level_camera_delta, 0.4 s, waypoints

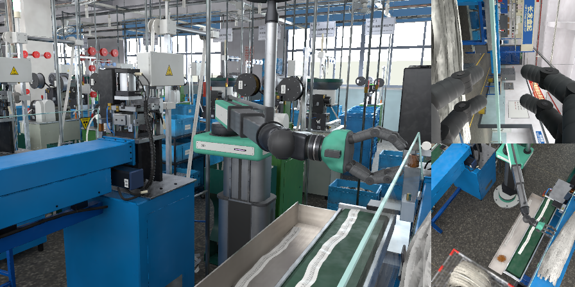R 372 160 747, 86 2 -52, 2 -100 -1, 38, tips 18 -27 147, 18 27 146, -18 27 146, -18 -27 146. Camera 1374, 0 18 98, 100 -1 0

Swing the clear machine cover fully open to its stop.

R523495486498500498502t500500500i500501500m500501500r500497500
